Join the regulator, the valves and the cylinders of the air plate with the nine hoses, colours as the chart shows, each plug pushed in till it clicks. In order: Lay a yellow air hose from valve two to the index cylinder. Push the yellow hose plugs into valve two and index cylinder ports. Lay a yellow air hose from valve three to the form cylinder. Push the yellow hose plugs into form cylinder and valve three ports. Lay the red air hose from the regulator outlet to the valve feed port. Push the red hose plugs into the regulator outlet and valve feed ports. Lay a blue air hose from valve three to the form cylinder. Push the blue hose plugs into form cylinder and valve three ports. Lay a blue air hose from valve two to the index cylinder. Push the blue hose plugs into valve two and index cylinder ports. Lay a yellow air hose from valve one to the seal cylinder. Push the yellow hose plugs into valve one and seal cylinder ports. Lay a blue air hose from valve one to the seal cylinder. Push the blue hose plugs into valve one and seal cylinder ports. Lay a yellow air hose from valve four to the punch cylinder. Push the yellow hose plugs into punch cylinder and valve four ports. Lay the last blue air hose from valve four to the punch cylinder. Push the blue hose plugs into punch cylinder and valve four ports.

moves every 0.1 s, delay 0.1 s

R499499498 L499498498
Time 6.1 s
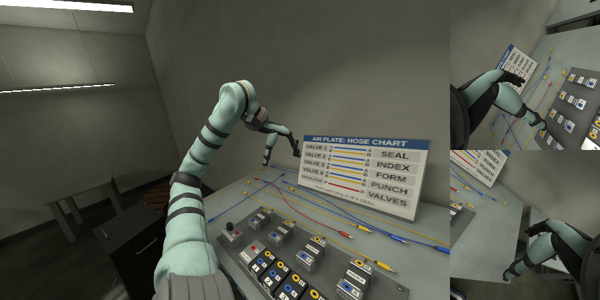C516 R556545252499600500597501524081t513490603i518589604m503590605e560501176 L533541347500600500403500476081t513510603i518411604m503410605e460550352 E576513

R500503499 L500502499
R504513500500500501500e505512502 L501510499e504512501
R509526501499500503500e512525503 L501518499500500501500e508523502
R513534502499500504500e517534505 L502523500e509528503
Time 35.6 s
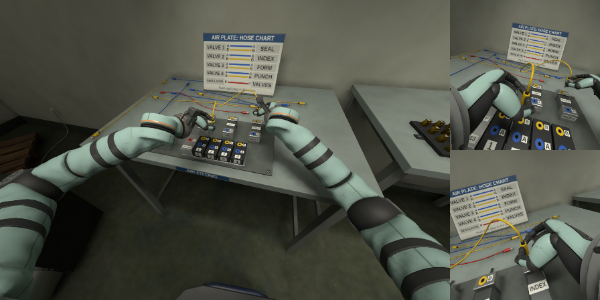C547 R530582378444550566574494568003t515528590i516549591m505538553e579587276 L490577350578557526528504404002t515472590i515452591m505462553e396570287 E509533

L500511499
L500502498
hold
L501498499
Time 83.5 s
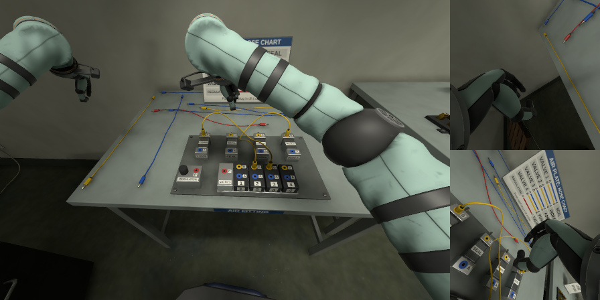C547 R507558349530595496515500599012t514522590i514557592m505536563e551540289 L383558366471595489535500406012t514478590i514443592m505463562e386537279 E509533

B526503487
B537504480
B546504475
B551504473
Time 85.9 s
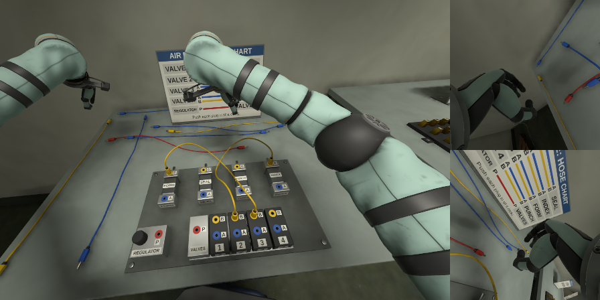C547 R509565352542591495511500599012t514522590i514557592m505536563e548542289 L382566366459590485535500406012t514478590i514443592m505463562e386539280 E509533

R508527510499495484500 L496531496494500516500
R508533509499496486500 L496533496495500516500
R507539507500497489500 L496534496495500515500
R504542503500498494500 L497535497496500511500
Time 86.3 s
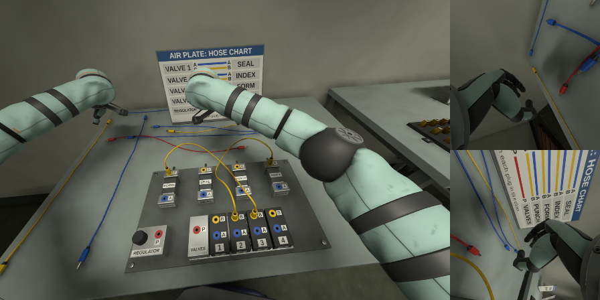C547 R512578357561579497505500600012t514522590i514557592m505536563e544548288 L379581365439576478535500406012t514478590i514443592m505463562e387545282 E509533

R503541497500499498500 L499534497497500507500
R503533486 L500528498
R503522477 L501520498500500501500
R503510475e516512501 L501509498
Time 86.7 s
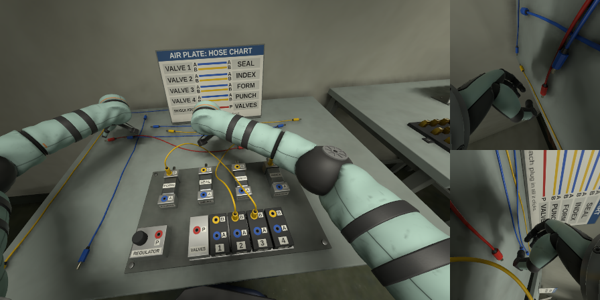C547 R514595354564577498503500600012t514522590i514557592m505536563e545558287 L378595364433569475535500406012t514478590i514443592m505463562e389552283 E509533

R503502478500500500500 L501502498
R502498486
R501497494
hold
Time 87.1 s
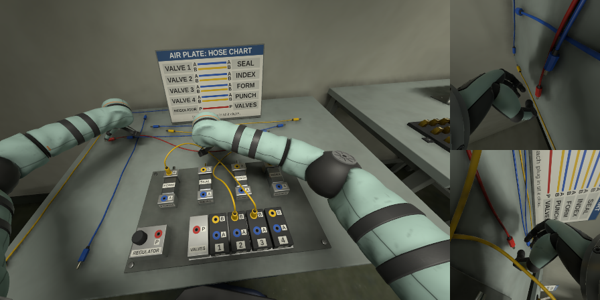C547 R514596348564577499503500600012t514522590i514557592m505536563e551562288 L378597364433569475535500406012t514478590i514443592m505463562e389553284 E509533

hold
R501498498
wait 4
L501497499
hold
hold
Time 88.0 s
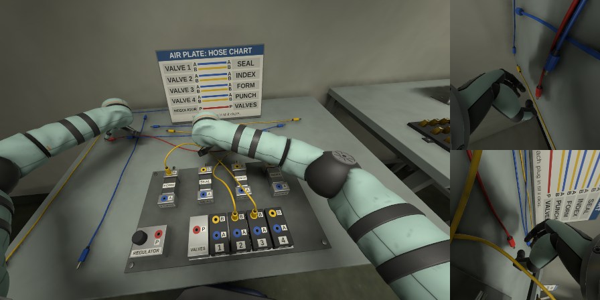C547 R514597347564577498503500600012t514522590i514557592m505536563e551562288 L378596364433570475535500406012t514478590i514443592m505463562e389553284 E509533

hold
R502503500500499500500 L499502499
R502508501500498500500 L497507501500501501500
R502510501 L498510501
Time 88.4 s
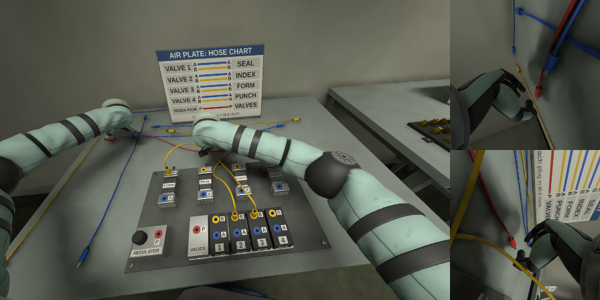C547 R514598348564576499502500600012t514522590i514557592m505536563e551562288 L377598364432569475535500406012t514478590i514443592m505463562e389553284 E509533

R502511501500499500500 L499511500
R501510500 L499509500
R501508498 L501507499
R501505498 L501504498e504501504
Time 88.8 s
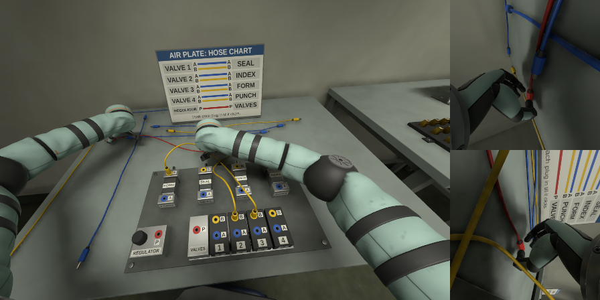C547 R514603349564576499501500600012t514522590i514557592m505536563e551564287 L376603365432569476534500406012t514478590i514443592m505463562e390556284 E509533

R501502498 L501502498
R501500498
hold
hold
L501499499
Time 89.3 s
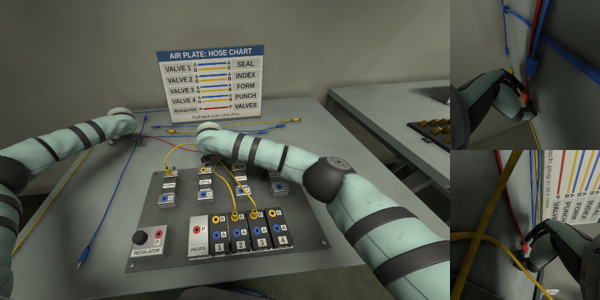C547 R514605349564576500501500600012t514522590i514557592m505536563e550565287 L376604365432569476534500406012t514478590i514443592m505463562e390556285 E509533

hold
Lt500501500
L500499499
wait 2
Rt500502500i500497500 Lt501498500i500503500
Rt501505500i501495500 Lt501495500i501505500
hold
Ri501495500 Li501505500
Ri500495500 Li500505500
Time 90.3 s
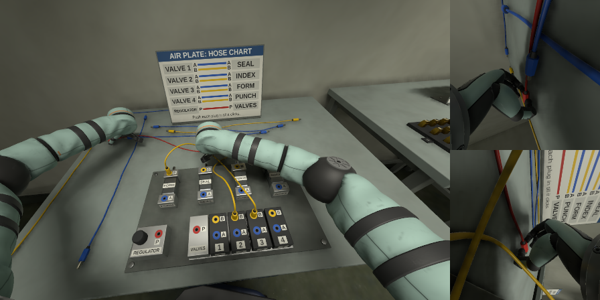C547 R514605349564577500501500600006t515526590i515553592m505536563e550565287 L376605365432569476534501406007t514475590i515446592m505464562e390556285 E509533

Rt500501500i500495500 Lt500498500i500505500
Rt500497500i500499500 Li500505500
Rt500503498i501495497m500500499 L501500498t500501500i500502499
Rt501510495i502490494m500500497 Lt501495497i501506496m500500498
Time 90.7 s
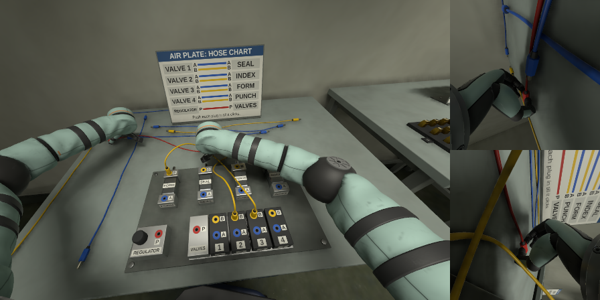C547 R514605349564577500501500600004t515526590i515550592m505536562e550565287 L376604366432569476534501406004t514473590i515450592m505464562e390556285 E509533

Rt502514494i503487493 Lt501490494i502511493m500500497
Rt501509497i502491496m500500497 Lt502488494i503512493
Rt501510496i502490495m500500497 Lt502488495i503513494m500500497
Rt501512494i502488493
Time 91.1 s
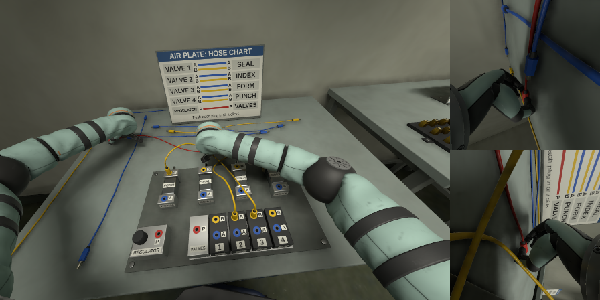C547 R514605349564577500501500600002t515528590i515549591m505536559e550565287 L376605365432569476534501406003t514472589i515451591m505463559e390556285 E509533

Rt501513493i502487492m500500497 Lm500500497
Lt502487494
Rm500500497 Li503512492m500500497
R501498499 L500497499
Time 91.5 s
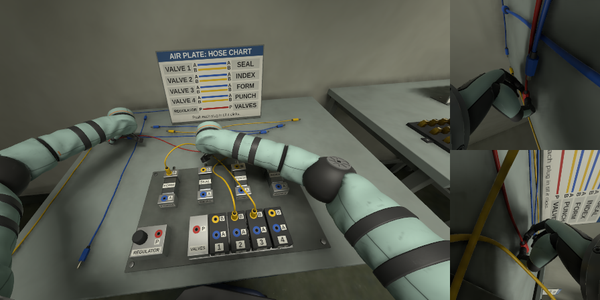C546 R514605349564577500501500600001t514529589i517549591m505536556e550565288 L376604366432569476534501406003t515473590i515451592m505463556e390556285 E509533

R501487499 L500487499
R501474498500500501500t503510496i501488494m500501499 L502475498t501489495i502511494m500499498
R501463495500500504500t502506498i500492496m500501499 L508465495500501497500t500493497i501507496
R501457492500500508500t502505499i501493497 L515459492500502493500t500495497i501506497
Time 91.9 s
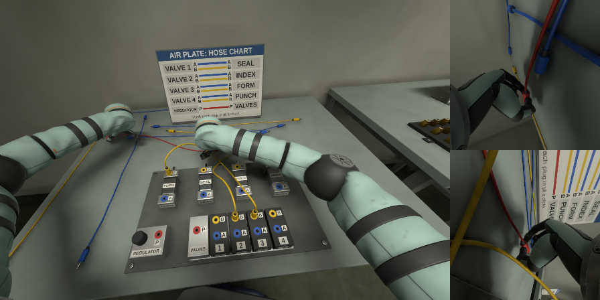C547 R514599349564577499501500600001t513529589i516549592m505537554e551563287 L377600365432569476534500406003t515473590i515451592m505463554e390554284 E509533

R502455491500500513500t501506498i501492496m500501499e515481504 L522459489500503489500
R501455490501500516500t501508496i501491495 L528460487500504486500t501493497i502507496
R501456489500501517500t501510495i502489494 L532461486500504485500t501492496i502508495
R501457489500501518500t502511495i503488493 L532462486499504485500t501490496i502509495
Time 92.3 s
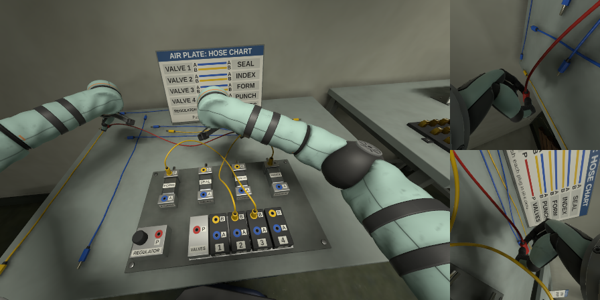C547 R514581346549587500500500600003t514528590i515549592m505538553e558556289 L386584361442579479529496404003t515473590i515451592m505462553e386546281 E509533

R501458489500500518500t502513494i503487492 L532462486499505484500t501489495i501510494
R501457489500500517500t502514493i503486491 L533462486500505484500t502488494i501512493
R501457489500500517500 L532462486500504484500i502512492
R501459489500500517500t502512495i503488493 L532462486499504484500t502487494
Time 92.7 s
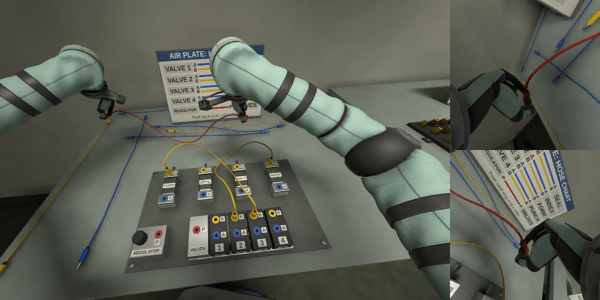C547 R513563342524597500501499600002t514528590i515548592m505538552e566548289 L400568356460590482520490403003t514472590i515451592m505462553e384538278 E509533

R501461490500500517500t501508497i501491496 L533462486499504483500
R501465491500501515500t501506497i501493496 L532463486499504484500
R501472493500500511500e503494499 L530465487500504485500
R501480494500500508500 L527469488500504486500
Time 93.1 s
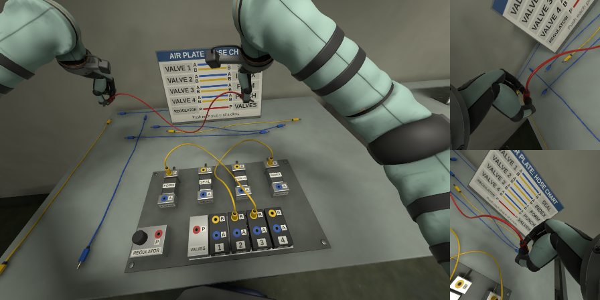C547 R512547338500600501501499600003t514528590i515548592m505538552e571541288 L414553350481597483511485402003t515472590i515451592m505462553e385532277 E509533

R501490496 L521475490500503489500
R501496498500500501500 L515482493499502493500
L508490496499501496500t501491496i502509495
Lt500495497i501506497
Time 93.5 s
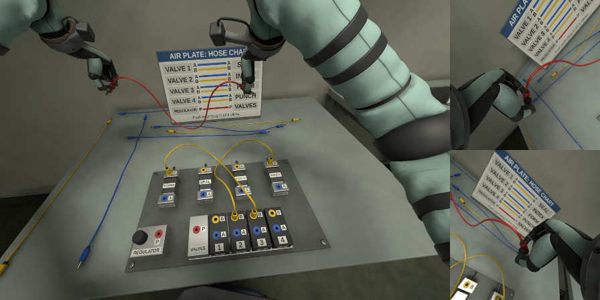C546 R512542337492600500501500600003t514528590i515548592m505538552e572540288 L424542347496599484503484401003t515472590i515451592m505462553e386529278 E509533

hold
hold
hold
B498500501
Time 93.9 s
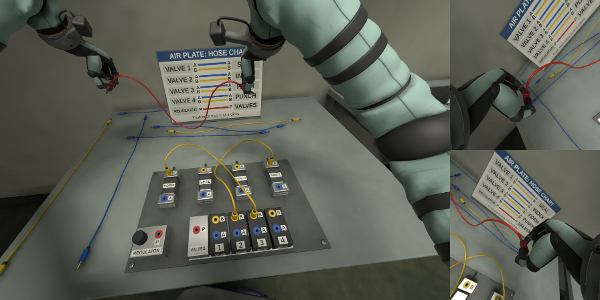C547 R512542337493600500501500600003t514528590i515548592m505538552e572540288 L424542346497599483503483401003t515473590i515451592m505462553e387529277 E509533

R501499499 B490502506
B477505513
B463507519
R497494490501500500500 B452508525
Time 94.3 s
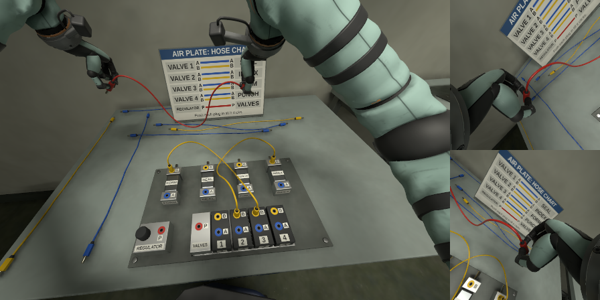C547 R511543336492600500501500600003t514528590i515548592m505538552e570539286 L424542345497598483503483402003t515473590i515451592m505462553e385528274 E508533

B445509529
R501498497 B441510532
B441510532
B445509530
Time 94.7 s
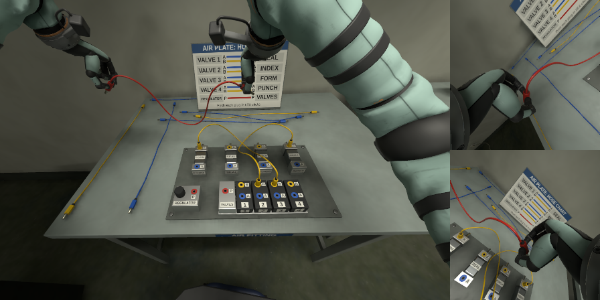C546 R512542337492600501501499600003t514528590i515548592m505538552e572540289 L424541346497599484503484401003t515473590i515451592m505462553e386529277 E509533

B452508526
B462506520
B474504514
B488502507
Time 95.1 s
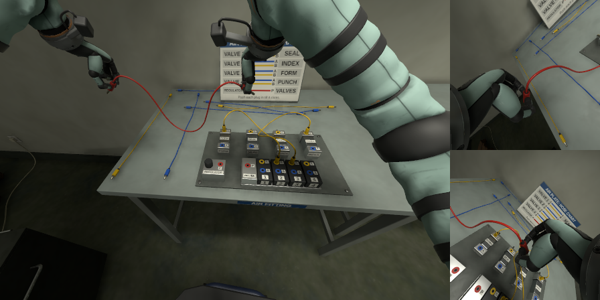C546 R512542338492600501501499600003t514528590i515548592m505538552e573540290 L425542347498599484503484401003t515473590i515451592m505462553e388529279 E509533

hold
hold
hold
L499496495501500500500
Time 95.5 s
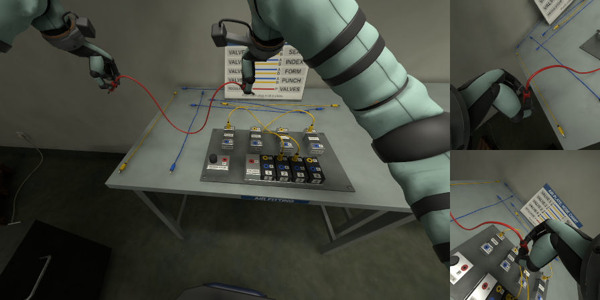C547 R512543338492600500501500600003t514528590i515548592m505538552e572540288 L425542347497598483503483402003t515473590i515451592m505462553e387529278 E509533

L499495493
hold
hold
hold
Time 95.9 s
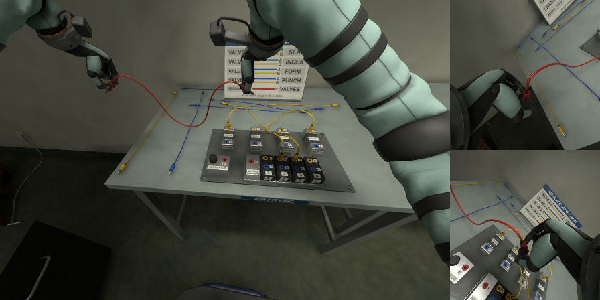C546 R512542337492600501501499600003t514528590i515548592m505538552e572540289 L424542346497599484503484401003t515473590i515451592m505462553e387529278 E509533

hold
hold
hold
hold
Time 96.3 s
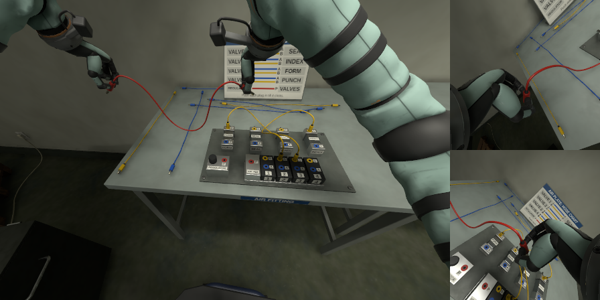C547 R512542337492600500501500600003t514528590i515548592m505538552e572540288 L424542346497599484503484401003t515473590i515451592m505462553e386529277 E509533

R501498498 L501498498
hold
hold
hold
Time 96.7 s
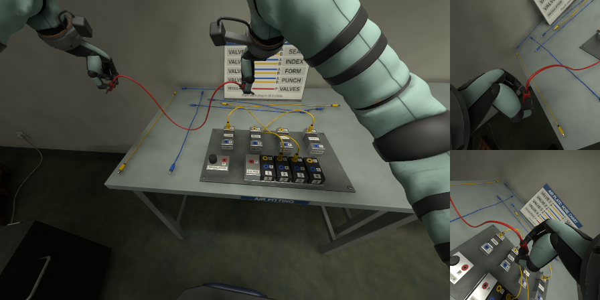C547 R512542337492600500501500600003t514528590i515548592m505538552e572540288 L424542346497599484503484401003t515473590i515451592m505462553e386529277 E509533

hold
R502500496500500504500 L511500495500501497500
R504503494501500508500 L523503492501503493500
R506506493501500512500 L534505490501505489500
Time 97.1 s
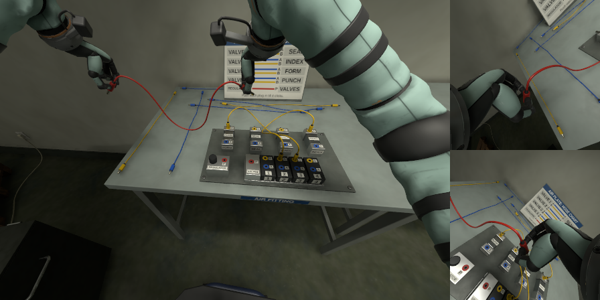C547 R512542337490599500501500600003t514528590i515548592m505538552e573541288 L426542346499599484502484401003t515473590i515451592m505462553e386529277 E509533

R506507491500500515500 L541507488501506486500i501506496
R507508491500500517500 L545508486501506485500t501493497i502508495
R507509490500500518500t501507497i502492496 L547508485500506484500t501491496i502509494
R506509490501500518500t501509496i502491495e512538492 L547509486500506484500t501490496i502510494
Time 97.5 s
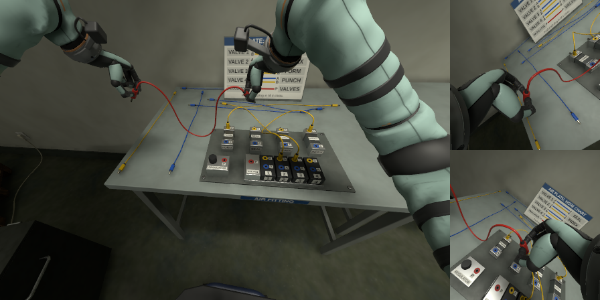C547 R513546334469595501501499600003t514528590i515548592m505538552e580551287 L443546341516598485491486401003t515473590i515452591m505462553e385531277 E509533

R506509491501500517500t500507497i501492496e509539491 L547509486501506484500t501488495i502511493
R506509491500500517500i500493496e508539489 L547510486501507484500t501487494i502512492
R506509490500500518500i502492496 L548510486501507484500
R506510490500500518500 L548509486501506484500
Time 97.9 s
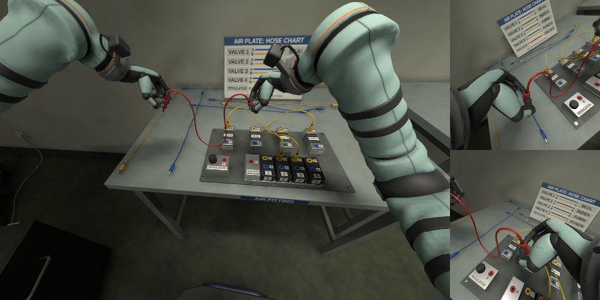C547 R515550330445583502502498600003t514528590i515548592m505538552e585567282 L464550335536592483479490403003t515473590i516452591m505462553e386537280 E509533

R506510490500500517500i501493496 L548509486501506484500
R506510490501500517500 L548510486500507483500
R505512491501500517500 L546513486500506484500
R504523492500501515500e491547472 L539522488501505487500e515537512
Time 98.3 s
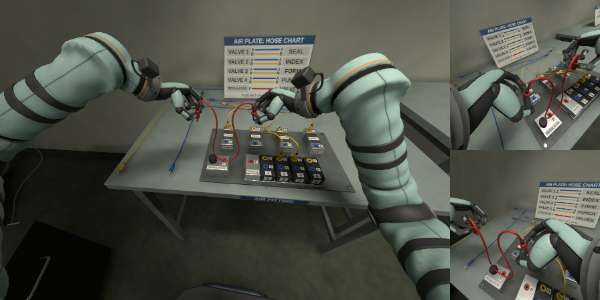C546 R516554326425566503503498600003t513528590i515548592m505538552e588584275 L485555330555581479468497405002t514472590i518452592m505462553e391546286 E509533

R504534493500501512500e487549467 L529532491501504490500
R502540495500500507500e488542467 L516539495501502494500t503491495i500511493
R500540497t502508497i502491495e490532471 L506540497500501497500t503495498i499507496
R499535498t502509496i502490494 L501536498t502496499i499506497
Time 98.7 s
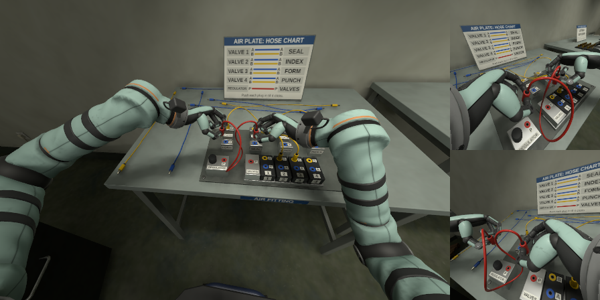C547 R518568324414551504504498600003t513528590i515548592m505538552e583604261 L498568326565572476463503407002t514472589i517452592m505462553e395561289 E509533

R500529499t502511495i502489493 L500530498
R500523499t502512494i502488492 L500524499t501495498i501505497
R501519499t502508497i501491495 L500519499
R500511499t502505498i497493496 L500510499
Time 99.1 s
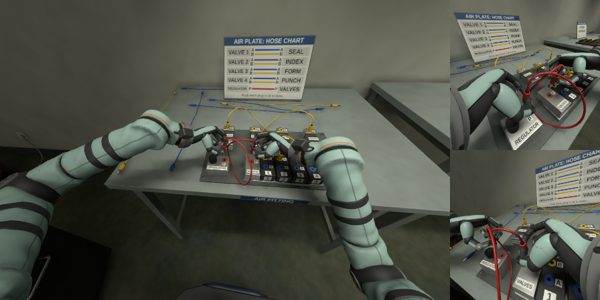C546 R517582324414551504504498600001t513529589i519548592m505538552e581612252 L499582326566571476462503407003t515473590i515452592m505462553e395571286 E509533

L501502499t500494498i501507497
L501499499
Ri501493496
hold
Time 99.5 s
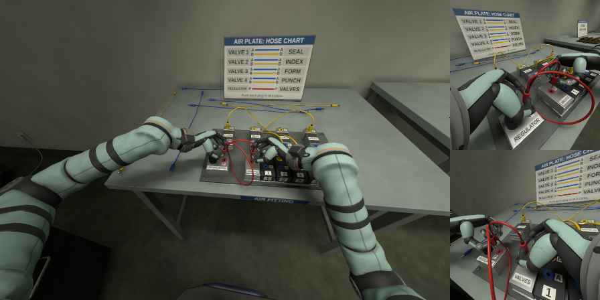C546 R517585324414551504504498600003t514528590i515548592m505538552e581613250 L499585326566571476463503407003t515473590i515452592m505462553e395573285 E509533

hold
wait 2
R500498500 L500499499
hold
hold
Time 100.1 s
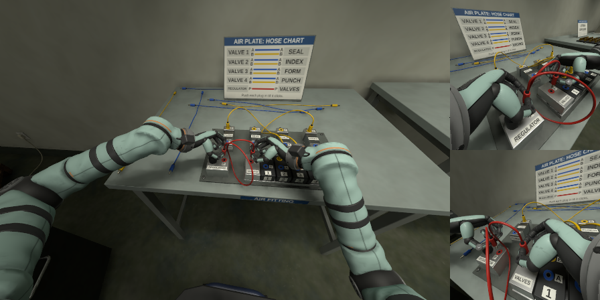C546 R517585324414551504504498600003t514527590i515548592m505538552e581613251 L498586326566571476463503407003t515473590i515452592m505462553e395573285 E509533

hold
R500500499499500501500 L500501499497500494500
R499502500497500501500 L499504499495500489500
R499504500 L499505500496500491500
R500504499 L500504499
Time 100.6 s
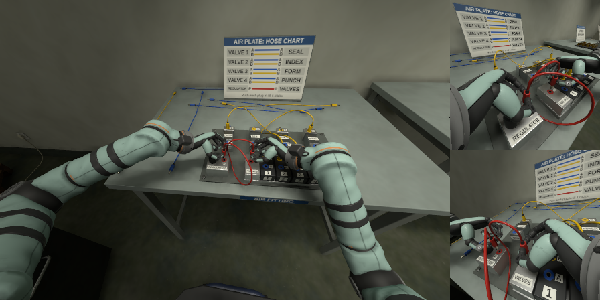C546 R517585324414551503504501600003t514527590i515548592m505538552e580613251 L498586326571565473463503407003t515473590i515452592m505462553e394576283 E509533

R501504499 L501504499
R501504499 L501504499
R501504499 L500504499
R500504499 L500504498
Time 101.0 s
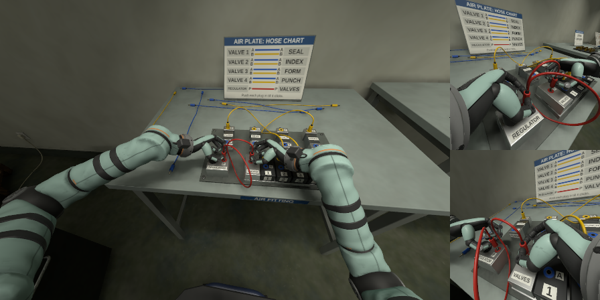C546 R517588325414551503504501600003t514527590i515548592m505538552e580614249 L498589326573562472463502407003t515473590i515452592m505462553e394578282 E509533

hold
Rt501508497 Lt501491497i502508496
Rt501509496i502492495 Lt501490496i502510495
Rt501511496i502490494 Lt501489495i502511494
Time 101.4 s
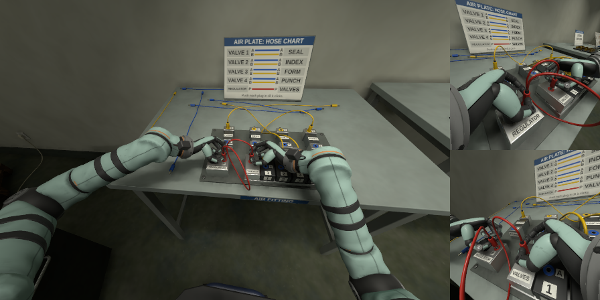C546 R517589325414551503504501600003t515527590i515548592m505538552e580615249 L498590326573562472463503407003t515473590i516452592m505462553e394579282 E509533

Rt501512495i502489493 Lt501488494i502512493
Rt501513494i502488493 Lt501486493i502513491
Rt501514493i502487491 Li503514491
hold
